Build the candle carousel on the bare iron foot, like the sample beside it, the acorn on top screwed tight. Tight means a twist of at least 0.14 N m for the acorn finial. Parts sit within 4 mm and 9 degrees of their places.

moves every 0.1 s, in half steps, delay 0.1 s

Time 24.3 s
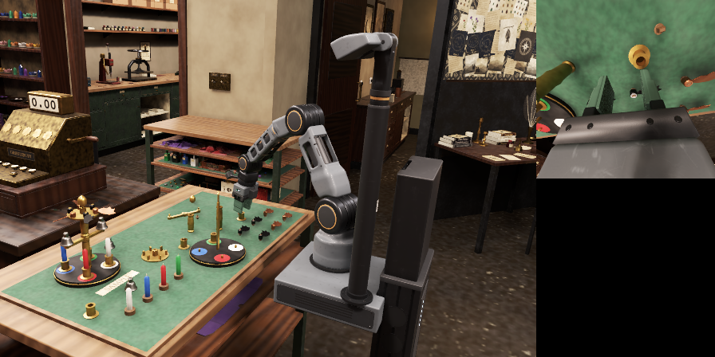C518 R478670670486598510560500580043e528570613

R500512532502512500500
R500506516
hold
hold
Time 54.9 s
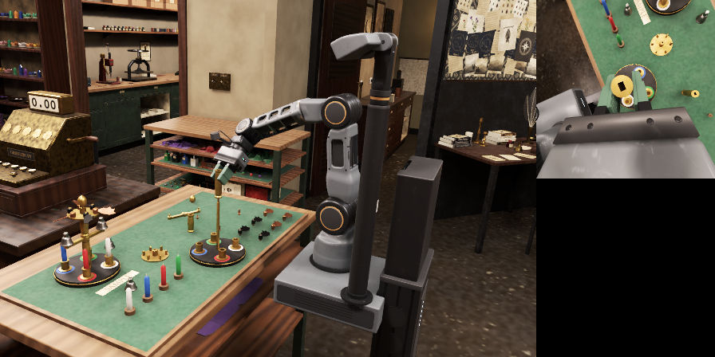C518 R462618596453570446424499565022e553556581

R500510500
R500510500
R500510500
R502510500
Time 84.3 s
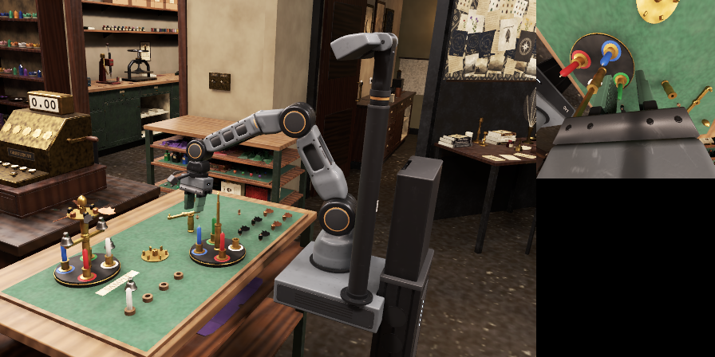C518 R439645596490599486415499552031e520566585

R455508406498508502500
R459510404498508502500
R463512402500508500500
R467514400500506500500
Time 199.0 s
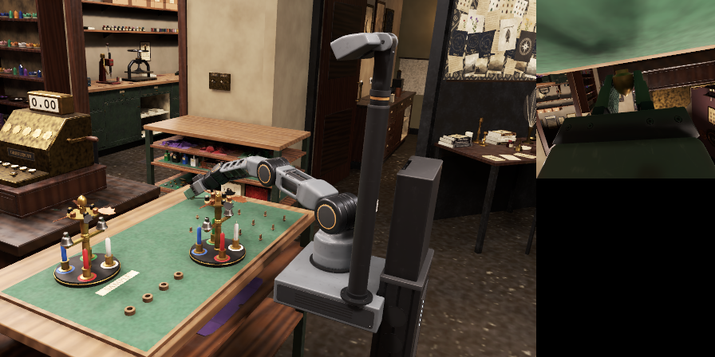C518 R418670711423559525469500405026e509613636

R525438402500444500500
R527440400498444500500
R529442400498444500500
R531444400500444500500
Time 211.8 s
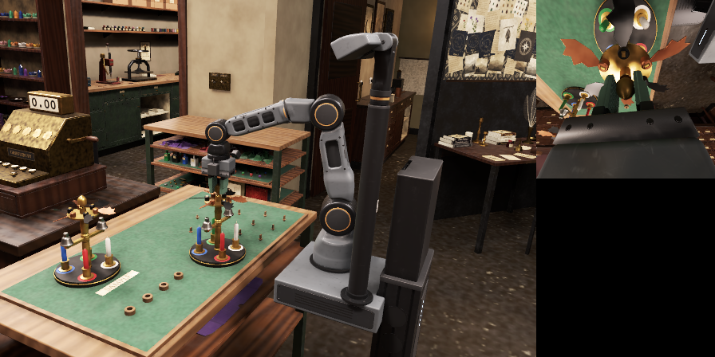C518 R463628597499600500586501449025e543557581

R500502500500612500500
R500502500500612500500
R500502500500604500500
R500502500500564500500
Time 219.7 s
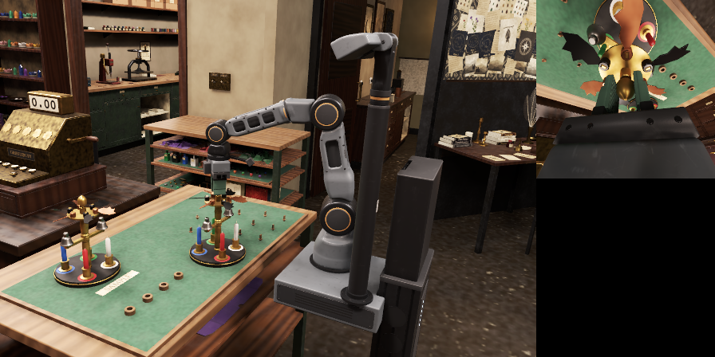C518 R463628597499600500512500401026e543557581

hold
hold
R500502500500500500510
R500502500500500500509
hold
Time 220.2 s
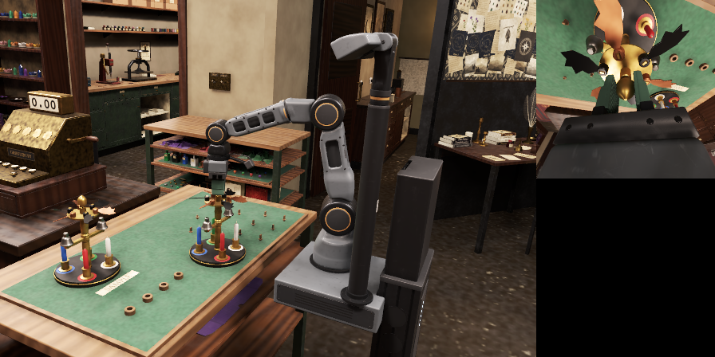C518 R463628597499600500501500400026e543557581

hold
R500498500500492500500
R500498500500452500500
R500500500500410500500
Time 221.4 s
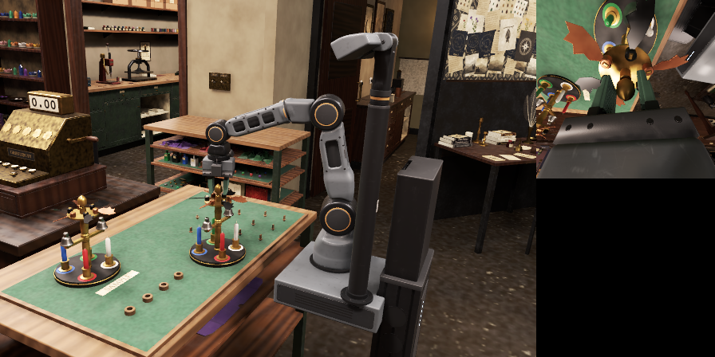C518 R463628597499600500599501514035e543557581

R500500500500390500500
R498500500500388500500
R498500500500388500500
R500500502500388500500
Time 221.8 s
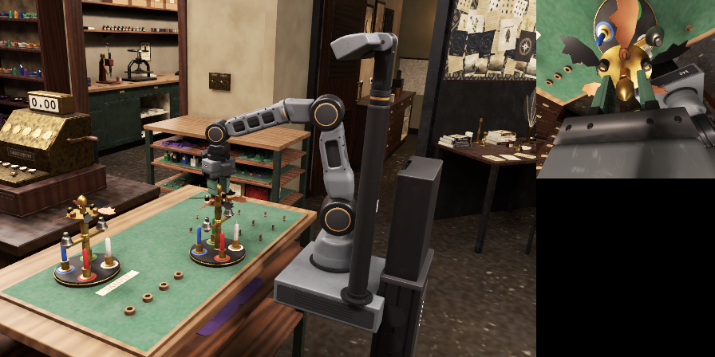C518 R462628597499600500555501583035e543557581

R500500502500390500500
R500500500500390500500
R500500498500388500500
R500500498500388500500
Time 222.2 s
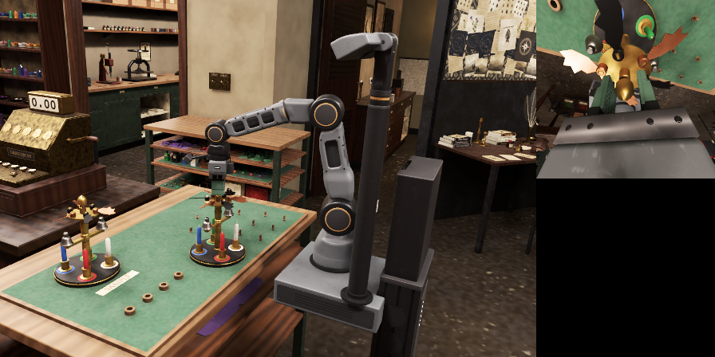C518 R462628597500600500476500597035e543557581

R500500500500390500500
R498500500500390500500
R498500500500388500500
R500500500500388500500
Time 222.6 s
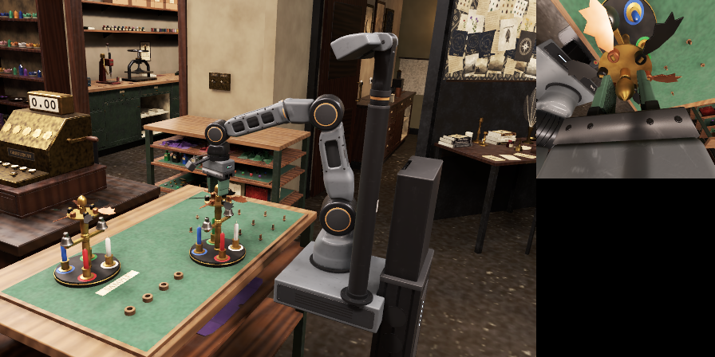C518 R462628597500600500412500547035e542557581

R502500500500388500500
R502500500500388500500
R500500500500390500500
R500500500500390500500
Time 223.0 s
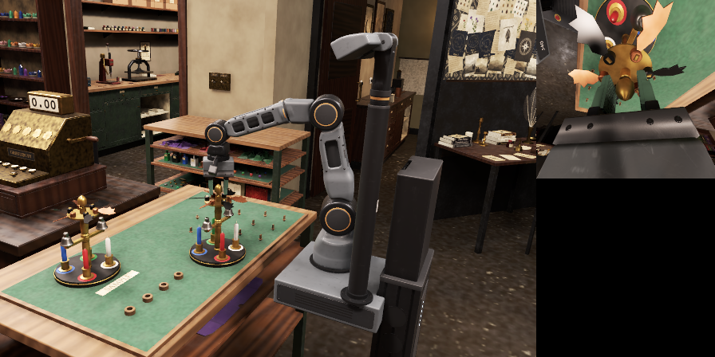C518 R462628597500600500406500465035e543557581

R500500500500388500500
R500498500500396500466
R500500500500436500500
R500500500500476500500
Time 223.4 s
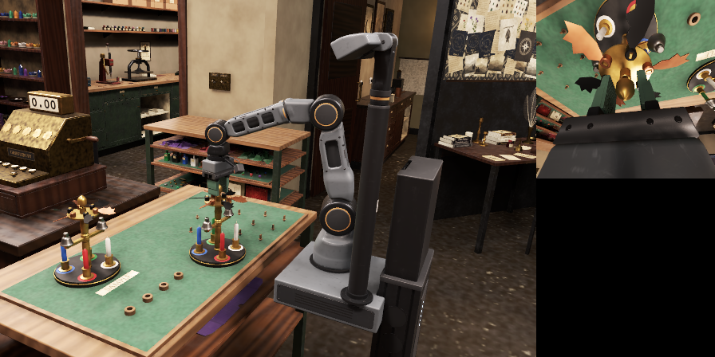C518 R462628597499600501457500410035e543557581

hold
hold
hold
R500500498498508502500
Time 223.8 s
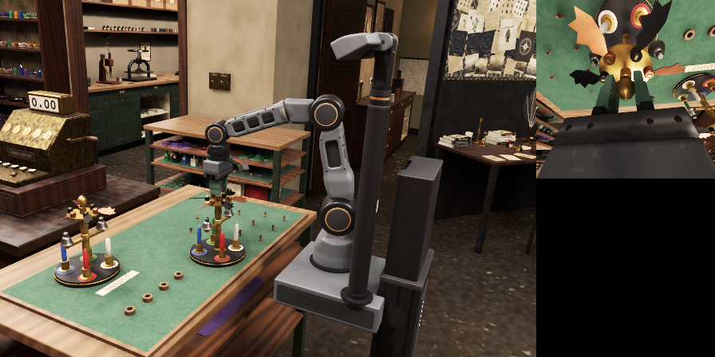C518 R462628597499600501461500408026e543557581

R500500498500548502500
R500500500500590500500
R500500500498608500500
R498500500500612500500
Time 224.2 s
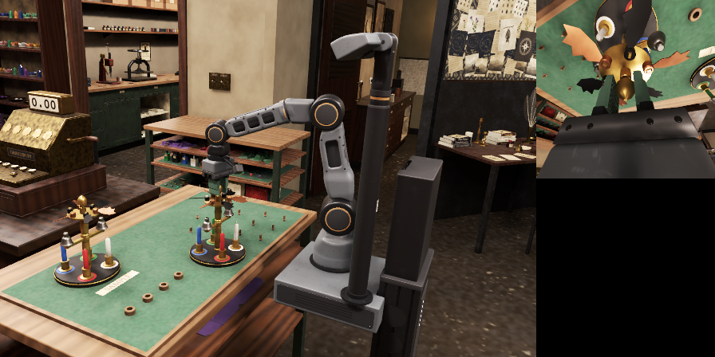C518 R462628597499600501425500434026e543557581

R498500500500612500500
R498500500500610502500
R498500500500610500500
R498500500500612500500
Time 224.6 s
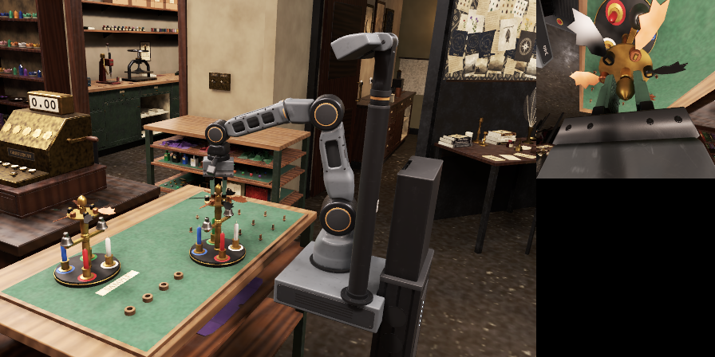C518 R463628597500600500401500511026e543557581

R498500500500612502500
R498500502500612500500
R498500502500612500500
R498500502500610500500
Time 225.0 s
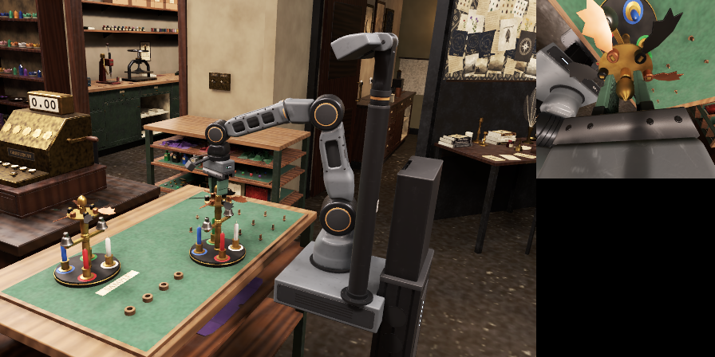C518 R463628597500600500442500582026e543557581

R498500502500610500500
R498500502500612500500
R498500502500612500500
R498500502500612500500
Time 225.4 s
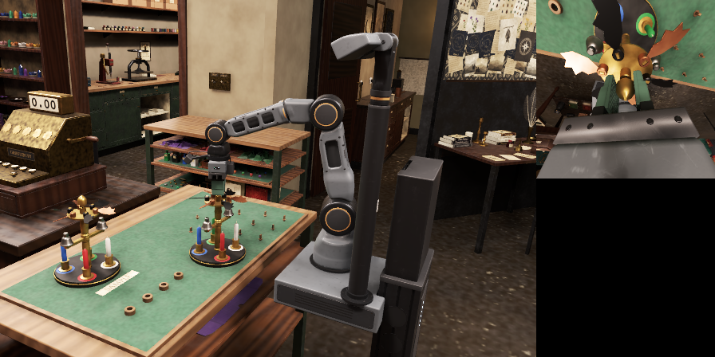C518 R463628597500600500521501598026e543557581

R500500502500612500500
R500500502500610500500
R500500502500612500500
R500500502500612500500
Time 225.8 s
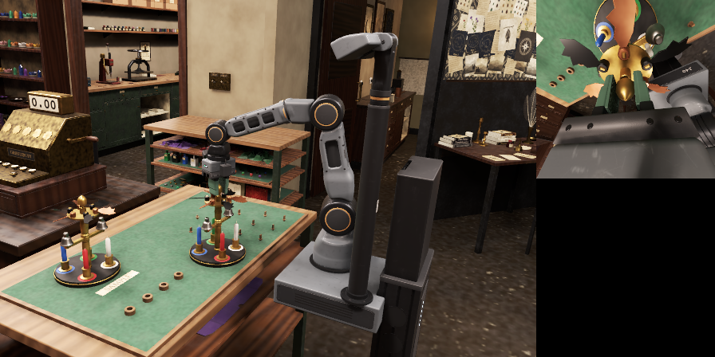C518 R463628597499600499587501550026e543557581

R500500502500612500500
R500500502500612500500
R502500502500612500500
R502500502500610500500
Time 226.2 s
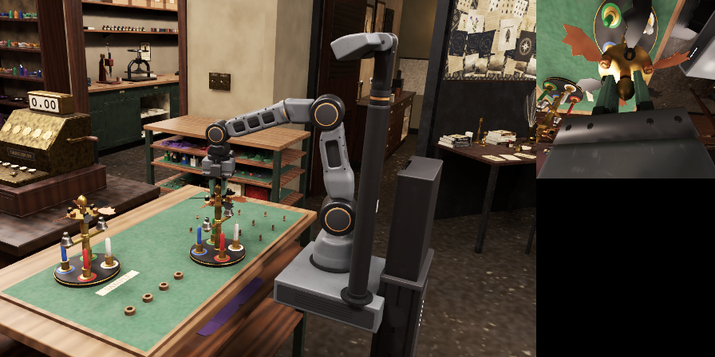C518 R462628597499600500595501468026e543557581

R502500502500610498500
R502500500500612500500
R502500500500612500500
R502500500500604500500
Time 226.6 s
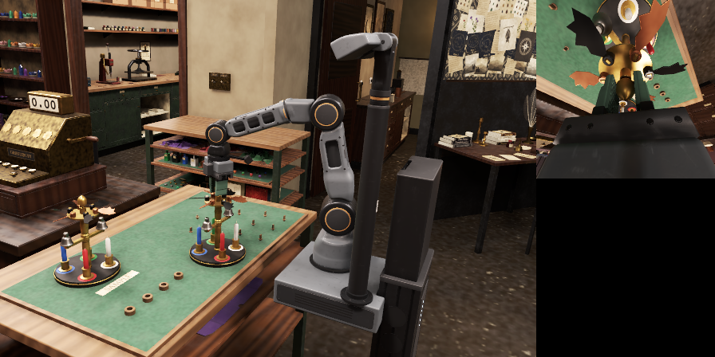C518 R462628597498600500540501408026e543557581

R502500500500566500500
hold
hold
hold
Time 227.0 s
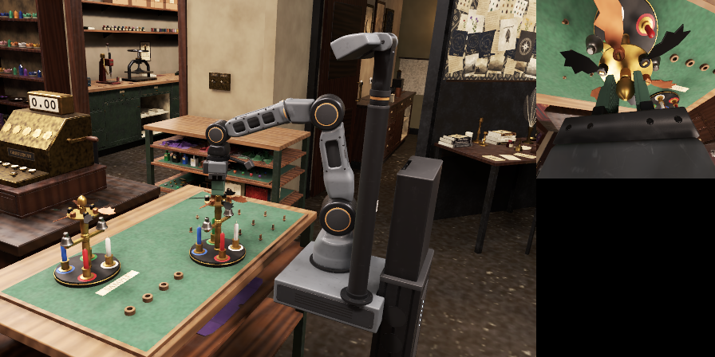C518 R462628597499600500501500400026e543557581

R502500500500500500510
R502500500500500500509
hold
hold
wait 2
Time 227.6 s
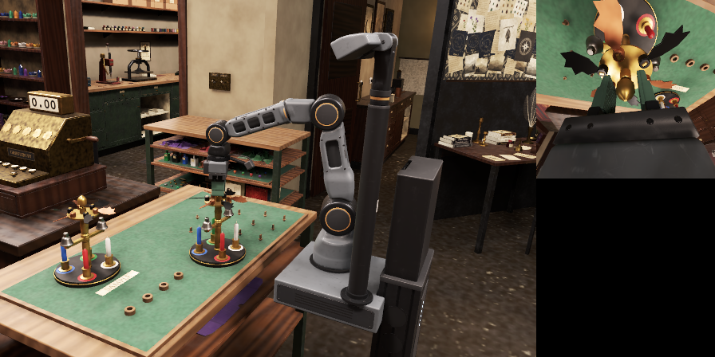C518 R463628597499600500501500400035e543557581

R500500500500474500500
R500500500500430500500
R500500500500400500500
R500500502500390498500
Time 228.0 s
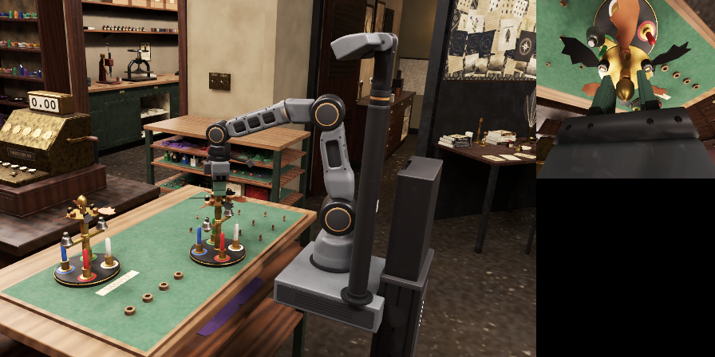C518 R463628597498600500544501410035e543557581

R500500502500388498500
R500500500500388500500
R500500500500390500500
R500500500500390500500
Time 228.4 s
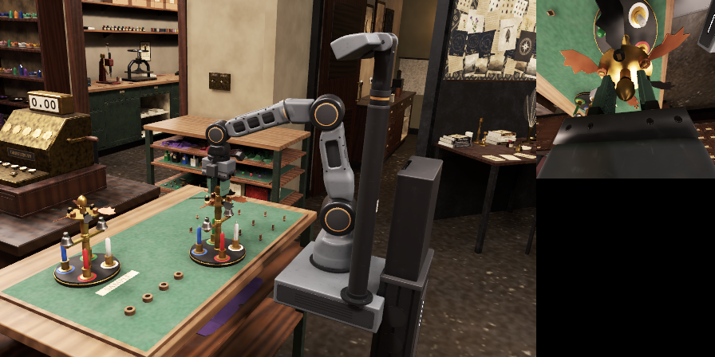C518 R463628597499600500596501472035e543557581

R500500502500388500500
R500500502500388500500
R500500500500388500500
R498500500500390500500
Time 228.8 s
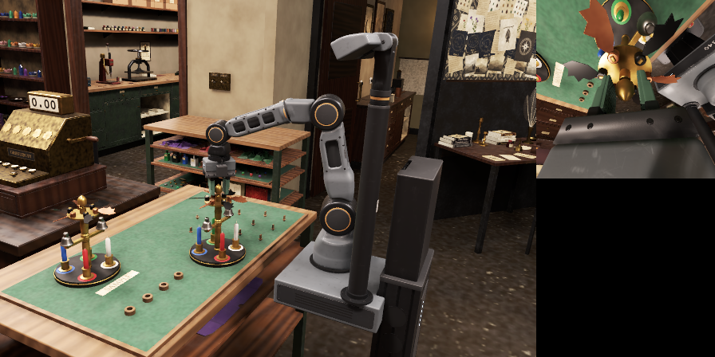C518 R463628597499600500585501553035e543557581

R498500500500388500500
R500500500500388500500
R500500500500388498500
R500500500500390498500
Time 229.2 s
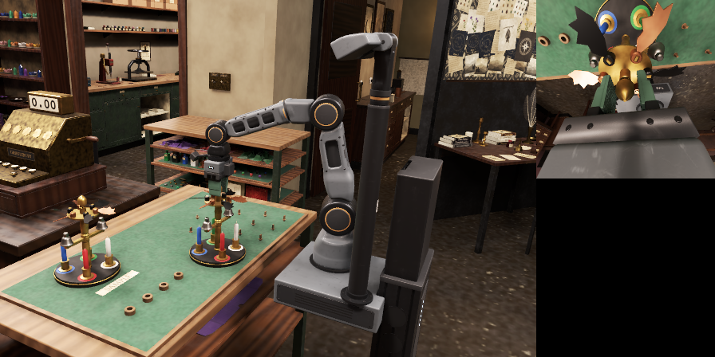C518 R463628597499600500517500599035e543557581

R498500500500390500500
R500500500500390502500
R500500500500388500500
R500500500500388500500
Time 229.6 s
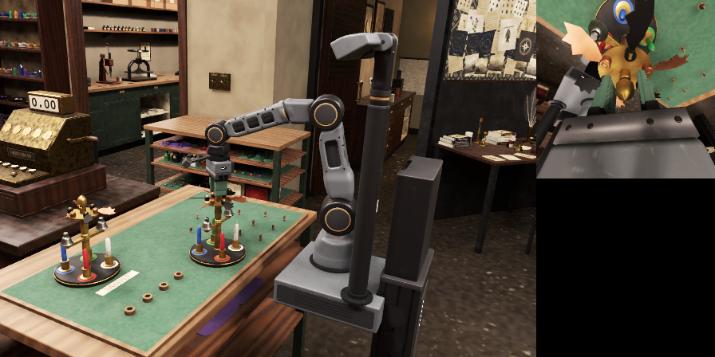C518 R462628597499600500438500579035e543557581

R500500500500388500500
R500498500500388500500
R500500498500390500500
R500500498500390500500
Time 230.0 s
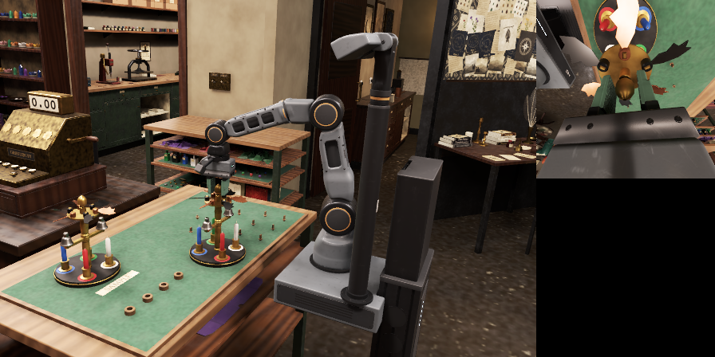C518 R462628597499600500400499507035e543557581

R500500500500388500500
R500500500500388500500
R500500500500390500500
R502500500500390500500
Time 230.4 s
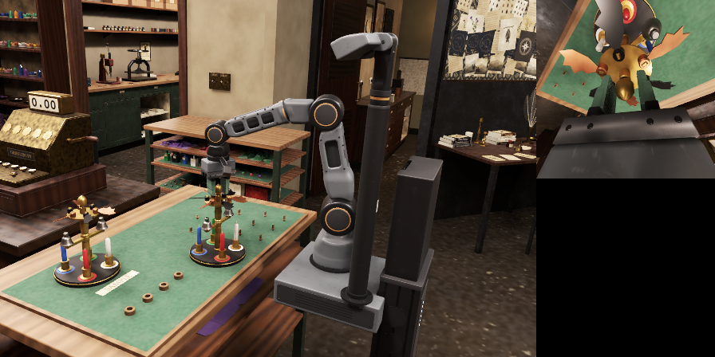C518 R462628597499600500428500431035e543557581

R502500500500412500466
R500500500500458500500
hold
hold
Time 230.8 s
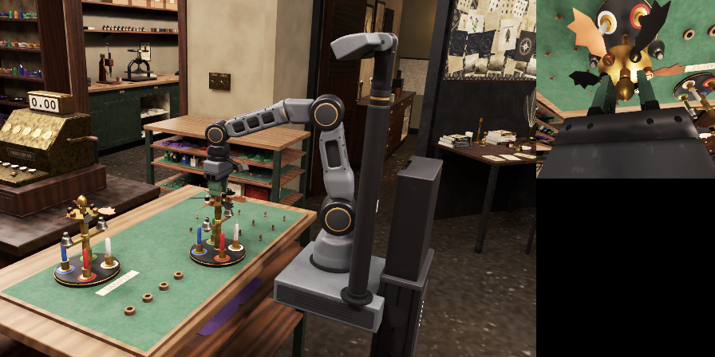C518 R462628597499600500461500408028e543557581

hold
hold
R500500500500524500500
R500500500500568500500
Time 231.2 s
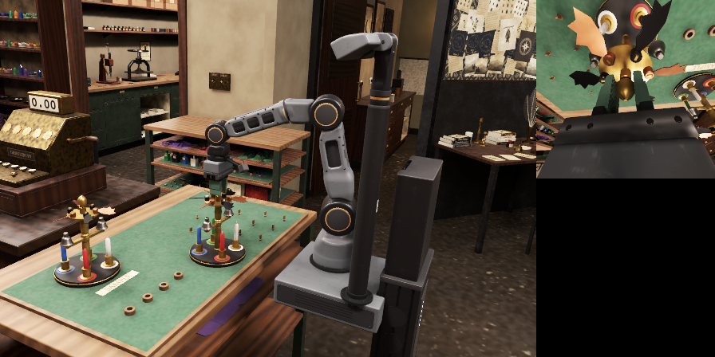C518 R462628597499600500454500411025e543557581

R498500500500600500500
R498500500500610500500
R498500500500612502500
R498500500500612502500
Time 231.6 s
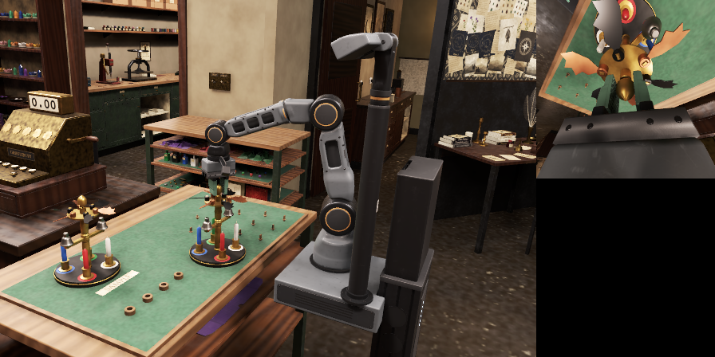C518 R463628597499600500405499470025e543557581

R498500500500612500500
R498500500500612500500
R498500502500612500500
R498500502500612500500
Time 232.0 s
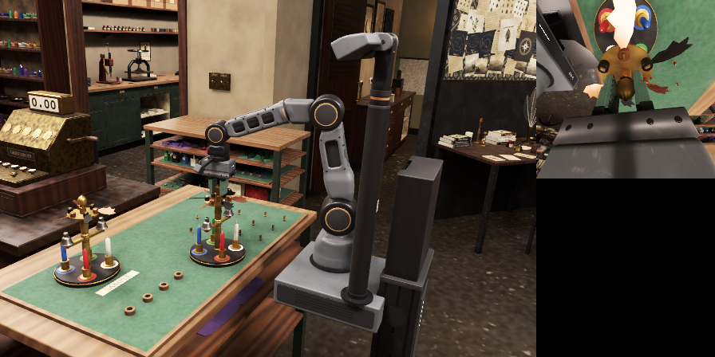C518 R463629597500600500414500551025e543557581

R498500502500612500500
R498500502500612500500
R498500502500610500500
R498500502500612500500
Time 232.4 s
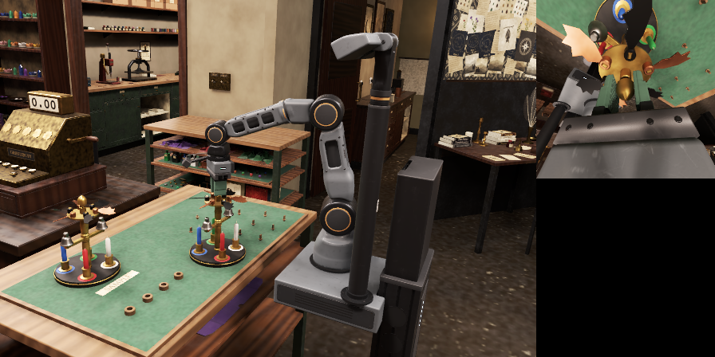C518 R463629597500600500480500598025e543557581

R498500502500612500500
R500500502500612500500
R500500502500612500500
R500500502500612500500
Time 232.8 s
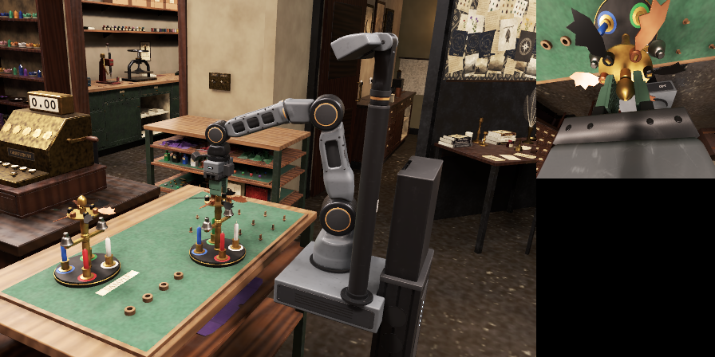C518 R463629597499600500560501580025e543557581

R500500502500610500500
R500500502500610500500
R500500502500612500500
R502500502500612500500
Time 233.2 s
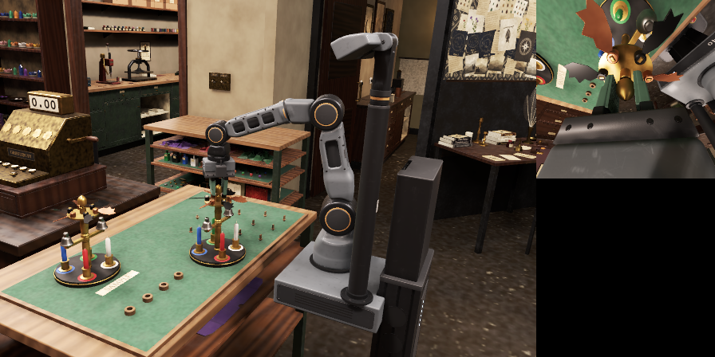C518 R463629597499600500600501509025e543557581

R502500502500610500500
R502500502500612500500
R502500500500612500500
R502500500500610500500
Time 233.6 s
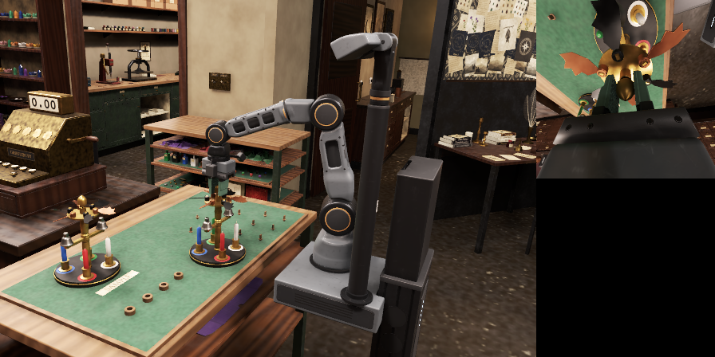C518 R462629597499600500574501433025e543557581

R502500500500612500500
R500500500500612500500
R500500500500586500500
R500500500500542500500
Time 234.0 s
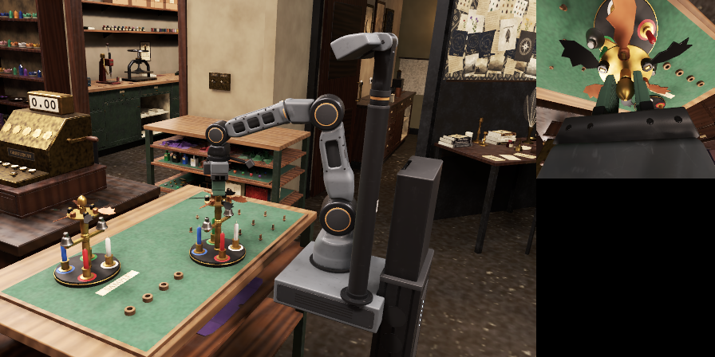C518 R462629597499600500506500400025e543557581

hold
hold
R500500500500500500510
R500500500500500500509
hold
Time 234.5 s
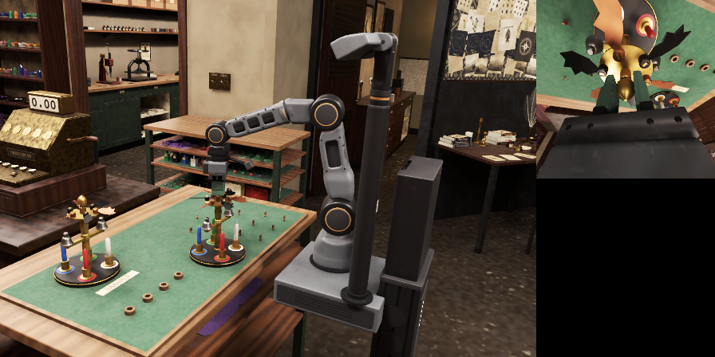C518 R462629597499600500501500400025e543557581

hold
R500500500500492500500
R502500500500456500500
R502500500500418500500
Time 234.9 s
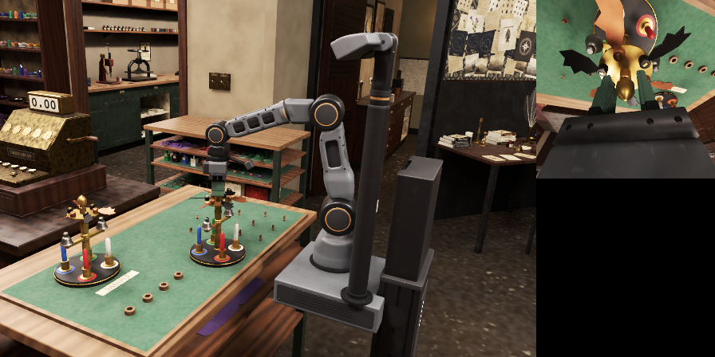C518 R463629597499600500515500401034e543557581

R500500500500400500500
R500500502500396500500
R500500502500396500500
R500500500500396500500
